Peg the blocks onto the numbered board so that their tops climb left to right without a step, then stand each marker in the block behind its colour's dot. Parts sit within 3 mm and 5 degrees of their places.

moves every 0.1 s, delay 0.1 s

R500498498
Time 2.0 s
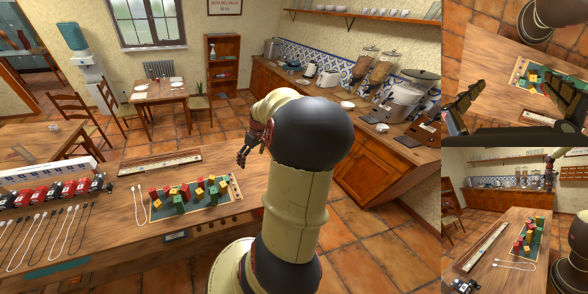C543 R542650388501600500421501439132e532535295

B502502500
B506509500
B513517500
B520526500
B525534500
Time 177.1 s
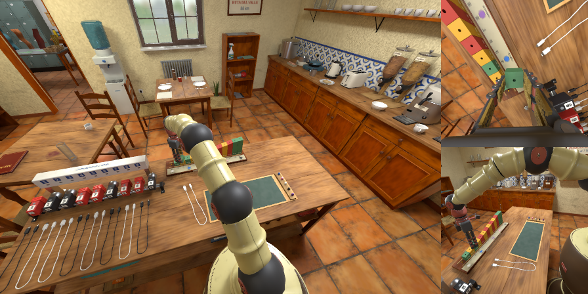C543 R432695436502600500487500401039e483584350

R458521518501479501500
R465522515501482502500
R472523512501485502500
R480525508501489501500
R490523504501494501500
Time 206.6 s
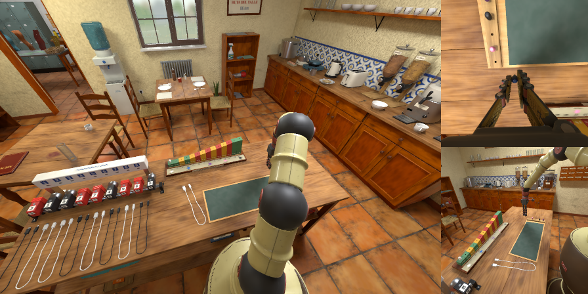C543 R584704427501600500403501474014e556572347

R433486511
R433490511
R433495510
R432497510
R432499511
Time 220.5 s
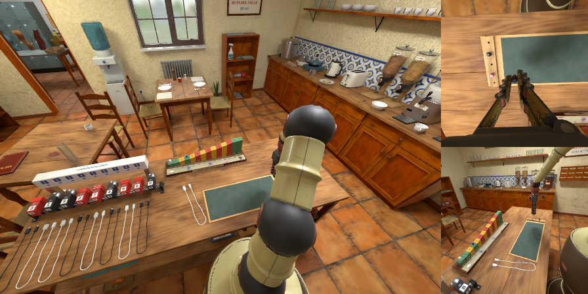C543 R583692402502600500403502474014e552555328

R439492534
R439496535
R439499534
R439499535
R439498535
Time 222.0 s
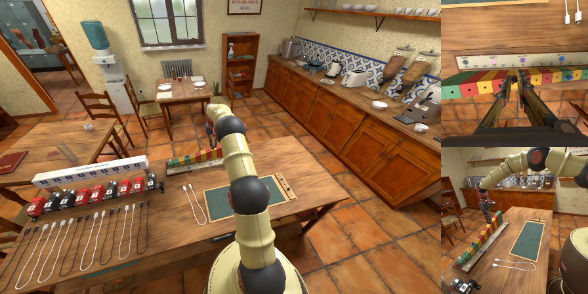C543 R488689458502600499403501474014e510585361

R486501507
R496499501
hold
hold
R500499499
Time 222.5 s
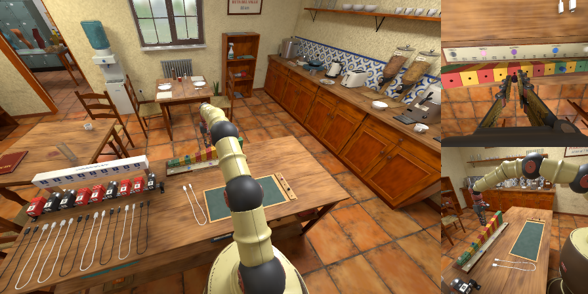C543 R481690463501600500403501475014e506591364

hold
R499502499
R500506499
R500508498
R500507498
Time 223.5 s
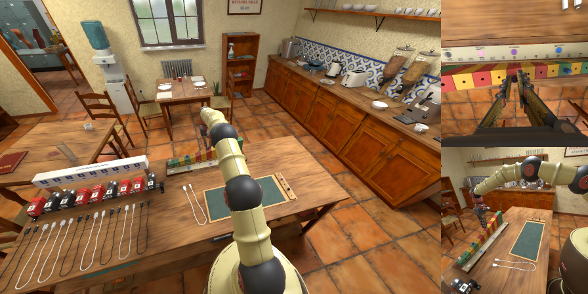C543 R480697463501600500403501475014e505595366

R500502498
hold
R500499498
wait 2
R500499498500500501514
hold
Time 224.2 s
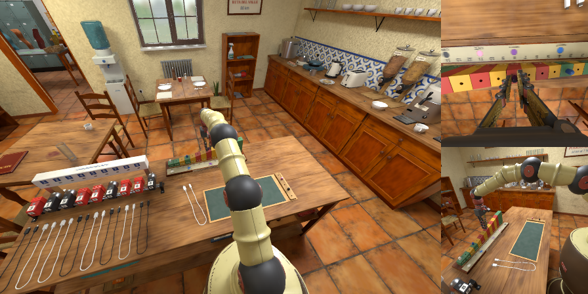C543 R480699463501600500403501475014e505596366

hold
hold
hold
R500497499
hold
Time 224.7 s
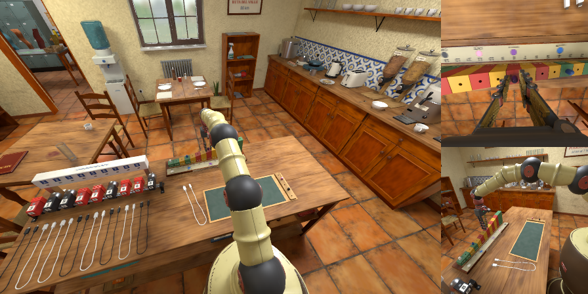C543 R480699463500600500403500475027e506596366

hold
R500496498
R500494498
R501488498
R502482498
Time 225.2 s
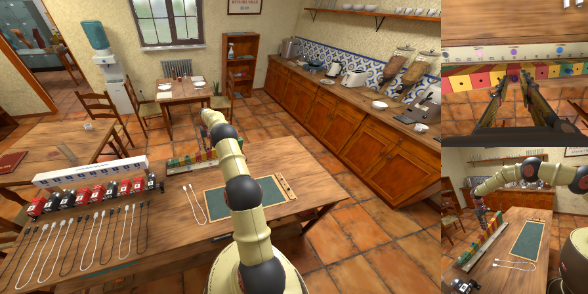C543 R481698463500600500403500475028e506595366

R509478495
R520479490
R535481484
R550484479
R560489475
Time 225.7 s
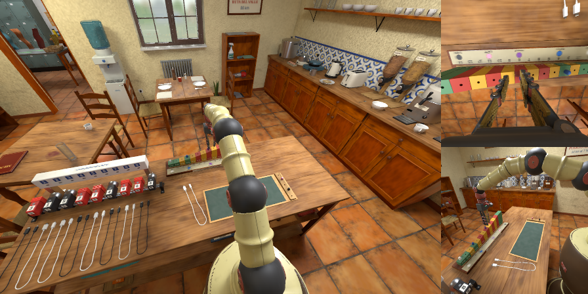C543 R489689460500600500403500474028e511585361

R564493474
R564496473
R564498474
R564499473
R565500473
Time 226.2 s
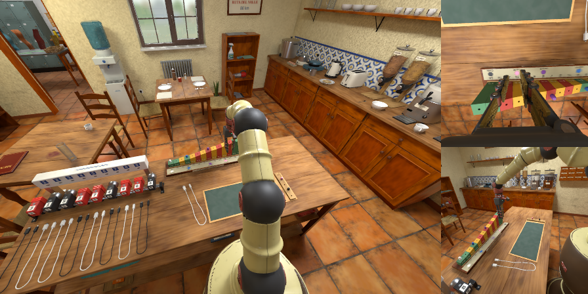C543 R522686447499600501403499474028e527571352

R565503473
R565509474
R565516474
R565521474
R565524473500500498500
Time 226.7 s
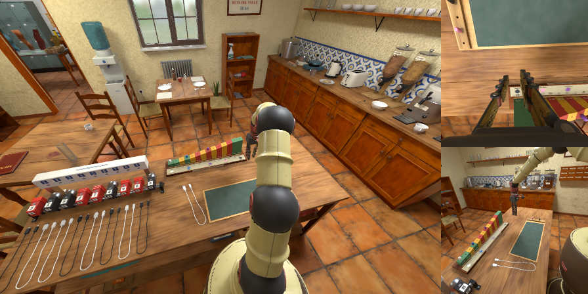C543 R557691433499600500403499474028e543566345

R565525473
R564525473
R563525474
R557521477
R549517480
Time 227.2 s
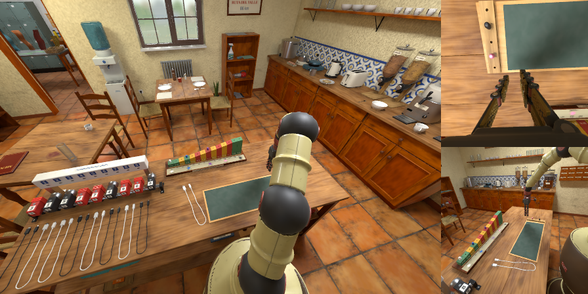C543 R591705419500600500403500474028e560571343

R535512485
R521507490
R510502496
hold
hold
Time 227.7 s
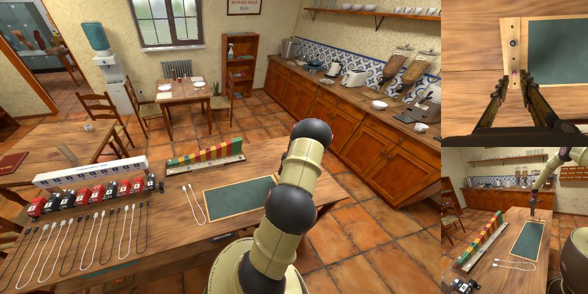C543 R607712413500600500403500474028e568575342

R500498499
hold
R500501498
R499505499
R499511499
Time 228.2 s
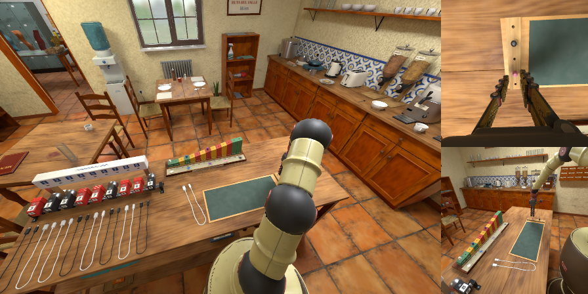C543 R608712413501600500403501474028e569575342

R500514499
R500514498
R500512499
R499509498
R499505498
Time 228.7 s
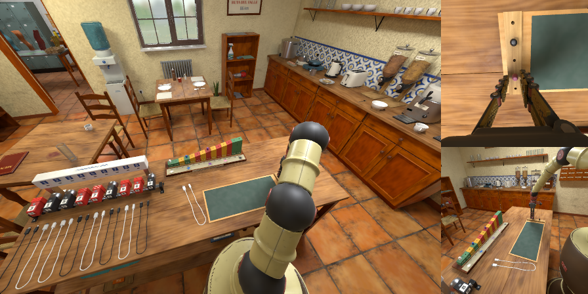C543 R608720413501600500403501474028e570579345

R500501499
hold
hold
hold
R500498498500500500472
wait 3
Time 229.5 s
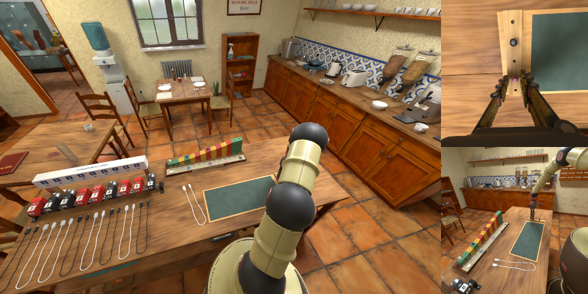C543 R608721413501600500403501474028e570580345

hold
hold
hold
hold
hold
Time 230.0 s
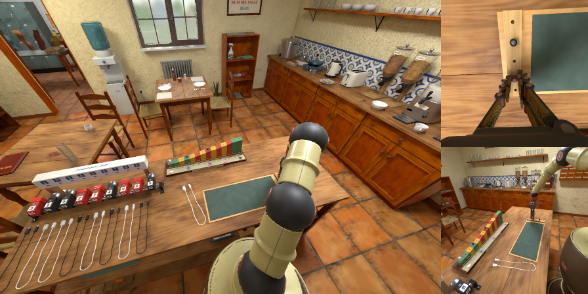C543 R608721413501600500403501474014e570580345

hold
hold
hold
R499494499
R499487499
R500476499
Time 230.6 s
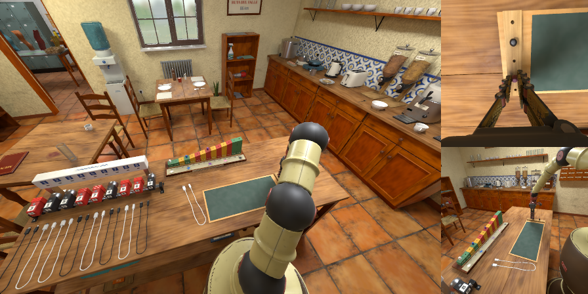C543 R607720413501600500403501474014e570580345

R500466499
R497461500
R492460503
R480460511
R466460520
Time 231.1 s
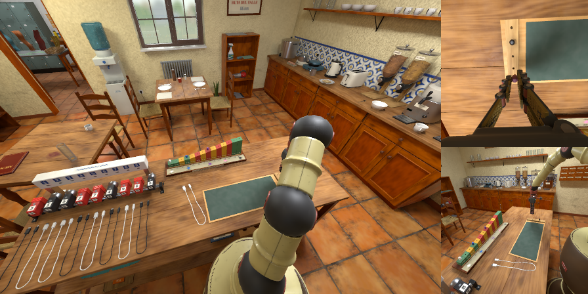C543 R605702414501600500403501474014e566571340

R451460528
R442463532
R439467534
R439473534
R439481534
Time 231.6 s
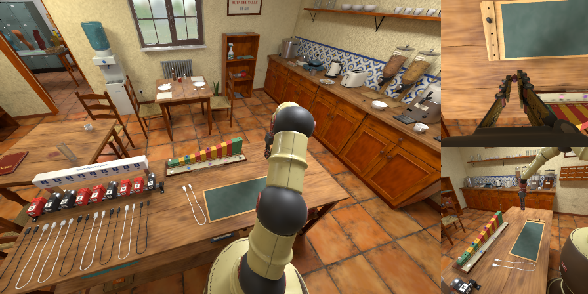C543 R578684431502600500403502474014e552564342

R439489534
R439495535
R439498535
R439498535
R439499534
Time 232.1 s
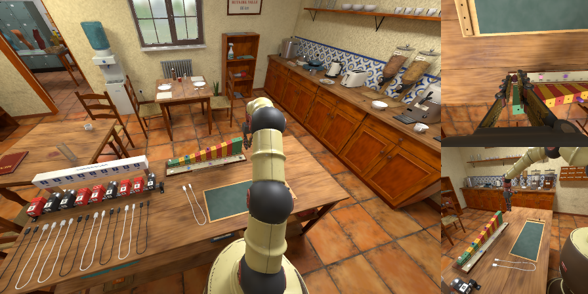C543 R545680450501600499403501475014e538570352

R439499533
R442501532
R449503528
R459505522
R473503514
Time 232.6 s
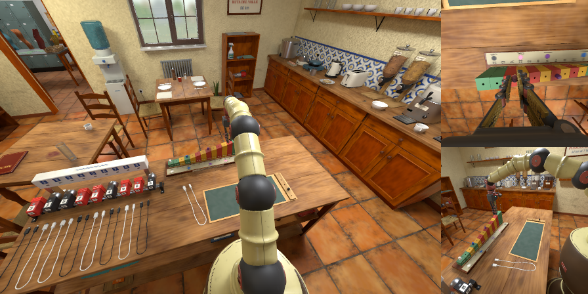C543 R516681467501600499403501475014e524586364

R486500506
R495499501
hold
R500499498501501500500
R500498499
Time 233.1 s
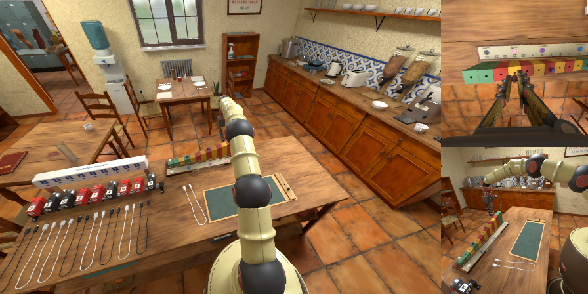C543 R510682471501600500403501475014e520592368

R500498499500500500500
hold
hold
hold
hold
R500497497
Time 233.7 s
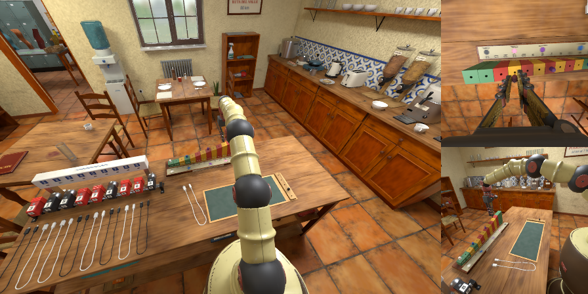C543 R510682471501600500403501475014e520592368

hold
hold
hold
R500502498
R500506497
R500508497
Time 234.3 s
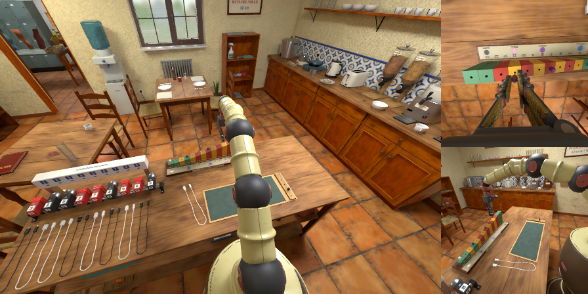C543 R510683471501600500403501475014e520592368

R500507498
R500506498
R500505498
R500505498
R500506498
